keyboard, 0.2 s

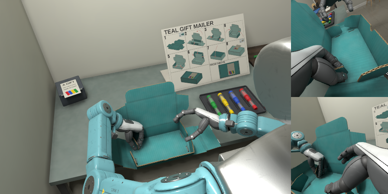R 84 713 608, -85 45 -26, -37 -18 91, 72, tips 15 3 124, 22 90 125, 4 90 125. L -93 799 604, 6 97 -24, -84 -8 -54, 0, tips 17 -38 125, 22 -51 125, 4 -51 123. Base. Camera 1666, -5 67 74, 100 7 0

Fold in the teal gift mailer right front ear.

R> a5 f2 s2 k2 e5 j7 x1
